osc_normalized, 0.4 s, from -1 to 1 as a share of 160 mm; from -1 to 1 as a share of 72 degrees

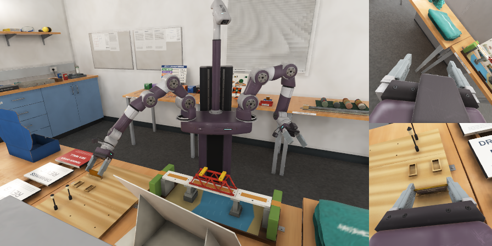R 464 -625 36, 73 -27 -62, -35 -94 0, 79. L 221 442 108, 89 22 -41, 38 -86 35, 94. Base. Camera 1389 -23 651, -93 -12 -35, -12 99 -3

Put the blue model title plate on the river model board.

[0.175, 0.325, 0.198, 0.016, 0.037, 0.005, -0.45, 0.000, 0.000, 0.000, 0.000, 0.000, 0.000, -1.00, 0.000, 0.000, 0.000]
